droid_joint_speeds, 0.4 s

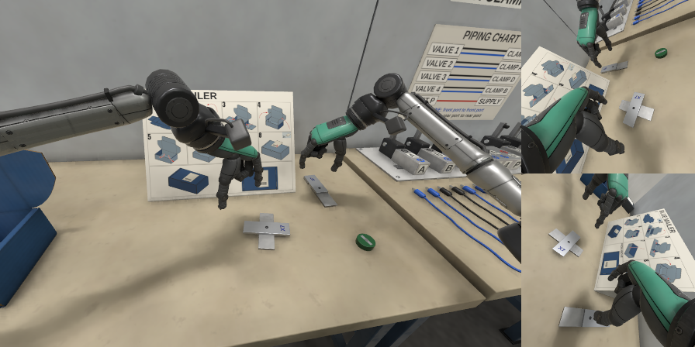R joints 93 46 -51 69 97 -85 -58, 654 -254 117, 15 -3 -99, 25 97 1, 45, tips 15 6 124, 15 88 125, 6 43 74, -10 40 66, -22 39 59. L joints 114 29 -84 97 86 -63 20, 557 -44 122, -1 -1 -100, -64 77 0, 59, tips 15 3 124, 15 -98 125, 6 -43 74, -10 -40 66, -21 -39 60. Torso joints 126. Base. Camera 224 -16 378, 83 -16 -53, -16 -99 5

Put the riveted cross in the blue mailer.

[0.15, -0.24, -0.02, -0.78, -0.02, -0.16, -0.93, 0.53, 0.000, 0.000, 0.000, 0.000, 0.000, 0.000, 0.000, 0.000, 0.000, 0.000, 0.000, 0.000, 0.000, 0.000, 0.000, -0.08, -0.38, -0.03, -0.30, -0.02, 0.07, -0.16, 0.39, 0.000, 0.000, 0.000, 0.000, 0.000, 0.000, 0.000, 0.000, 0.000, 0.000, 0.000, 0.000, 0.000, 0.000, 0.000, 0.001, 0.000, 0.000, 0.000]
